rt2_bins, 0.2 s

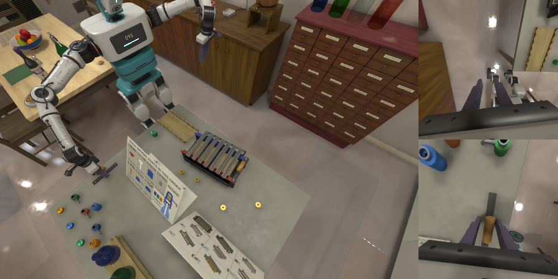R 450 -589 14, 0 0 -100, -100 -7 0, 44. L 434 283 312, -20 -5 -98, 24 -97 0, 33. Base. Camera 1179 -364 986, -39 33 -86, 71 71 -5

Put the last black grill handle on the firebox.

0 128 128 128 128 128 128 247 128 128 128 128 128 128 189 128 128 128
